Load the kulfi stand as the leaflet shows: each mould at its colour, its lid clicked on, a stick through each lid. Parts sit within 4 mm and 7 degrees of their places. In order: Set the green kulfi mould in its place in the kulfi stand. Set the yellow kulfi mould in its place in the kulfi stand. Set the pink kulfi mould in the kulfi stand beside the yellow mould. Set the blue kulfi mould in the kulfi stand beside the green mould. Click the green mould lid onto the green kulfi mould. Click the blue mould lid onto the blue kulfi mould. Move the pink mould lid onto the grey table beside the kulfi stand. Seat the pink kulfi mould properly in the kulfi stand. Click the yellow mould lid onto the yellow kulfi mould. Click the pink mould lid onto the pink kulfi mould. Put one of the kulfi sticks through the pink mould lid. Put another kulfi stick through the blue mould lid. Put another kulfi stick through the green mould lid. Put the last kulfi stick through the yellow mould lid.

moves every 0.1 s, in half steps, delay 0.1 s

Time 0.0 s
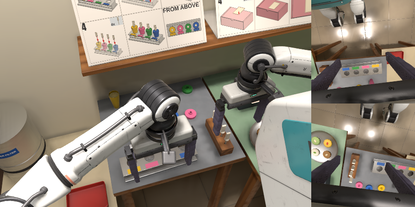C548 R549660373500600500405500470128e622605360 L491651336500600500405500470128e434597289

hold
R514500505
R539500513
R553500515
R555500516
R538500512
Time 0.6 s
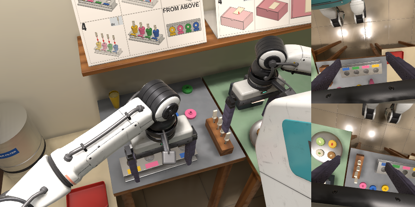C548 R559660376500600500405500470128e630608358 L491651336500600500405500470128e434597289

hold
R503500500
hold
hold
B503500494
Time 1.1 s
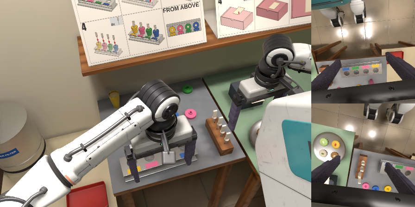C548 R561660377500600500405500470128e632608358 L491651336500600500405500470128e434597289

B511500480
B521499462
R502504504 B529499448
L503502505 B532498442
R501500501 B530498445
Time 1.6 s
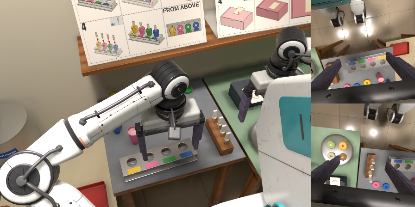C548 R575660386500600500401500484128e642608356 L500651355500600500401500484128e436597318

B523499456
L500498497 B514500473
hold
R497498497 L496498496
hold
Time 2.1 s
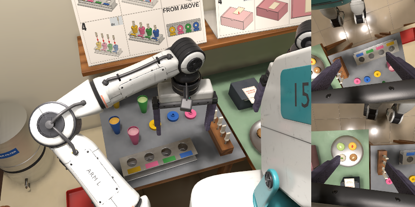C548 R584660390500600500400500493128e648608354 L506651366500600500400500493128e440597334

hold
hold
hold
hold
L490512523504498501460
L479528548510494501460
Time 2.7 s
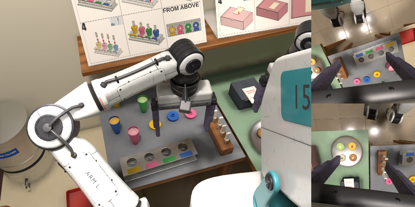C548 R584660389500600500400500493128e648608354 L506651366500600501400500493128e439598334

L470540570516490500460
L464546583520490502500
L461550589521488503460e486522504
L462552592526486504467e489518504
L462552592530486505500e490520505
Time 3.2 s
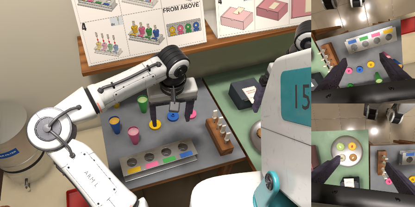C548 R584660390500600500400500493128e648608354 L497664387497599516401500483076e435604336

L463554590532486507500
L466554590529486507500
L467554588526486507500
L468554587522488506500
L467554586517490505500e514520526
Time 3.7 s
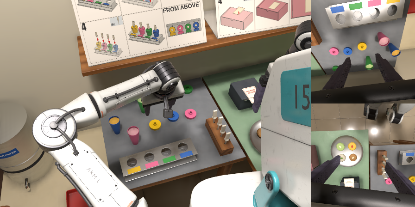C548 R584660390500600500400500493128e648608354 L487679411488591539404500470070e436612341

L467554586514490505500
L468554587514490505500
L467554586513492503500
L467552583511492502500
L473542570509494502500
